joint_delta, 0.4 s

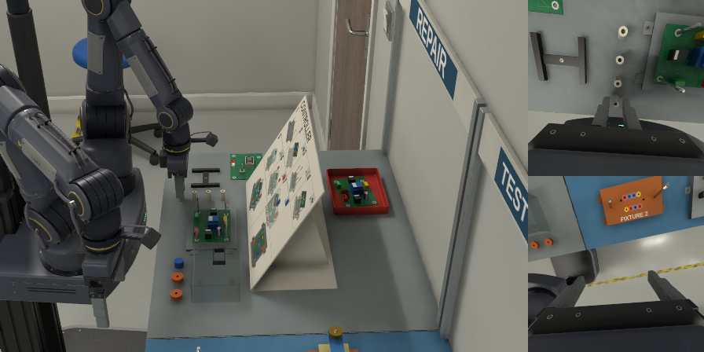R joints 30 -8 -13 96 -17 78 -41, 251 -497 1066, 0 0 -100, 0 -100 0, 110. L joints -71 25 -46 137 0 34 33, 265 103 884, 0 0 -100, 12 -99 0, 22. Torso joints 481. Base. Camera 596 -1493 2002, -6 83 -55, 100 7 0

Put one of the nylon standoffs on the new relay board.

L537529528512521452478500 B500500500
